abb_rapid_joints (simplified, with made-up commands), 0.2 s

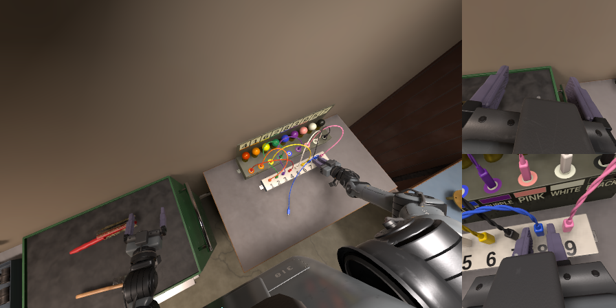R joints -14 53 -44 47 26 24 73, 291 -628 62, 78 0 -63, 0 -100 1, 26. L joints -50 6 6 137 -10 -20 -3, 351 246 350, 91 -12 -40, -21 -96 -18, 94. Torso joints 681. Base. Head -25 68. Camera 211 -24 989, 33 -16 -93, -42 -91 0
T_ROB_R: MoveAbsJ [-14.5,52.9,-43.8,47.4,25.7,24.5,72.8], v10, fine, tool0;
T_ROB_R: g_MoveTo 25.9;
T_ROB_L: MoveAbsJ [-49.5,6.0,5.5,137.0,-10.0,-20.3,-3.0], v10, fine, tool0;
T_ROB_L: g_MoveTo 94.0;
Set_torso [681.4];
Set_base [0.0,0.0,0.0];
Set_head [-24.9,68.4];

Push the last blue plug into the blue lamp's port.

T_ROB_R: MoveAbsJ [-17.8,58.5,-47.2,55.7,27.7,17.4,77.1], v200, fine, tool0;
T_ROB_L: MoveAbsJ [-49.6,5.9,5.4,137.1,-9.9,-20.4,-3.1], v10, fine, tool0;
Set_base [0.0,0.1,0.0];
Set_head [-24.8,68.4];
